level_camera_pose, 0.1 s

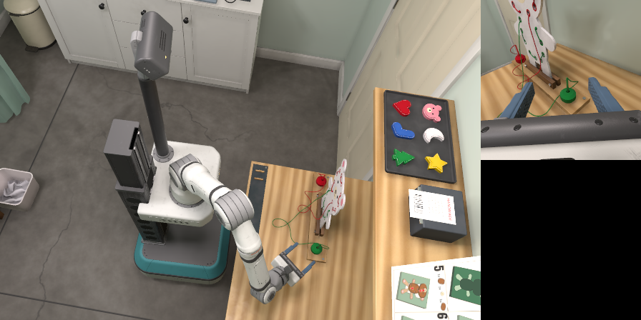R 332 1448 365, 73 28 63, 65 0 -76, 79. Base. Camera 1615, 6 89 46, 100 -7 0
R583862341573528563565500424079 B500500500

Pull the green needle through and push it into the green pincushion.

R577853338573528563566500425110
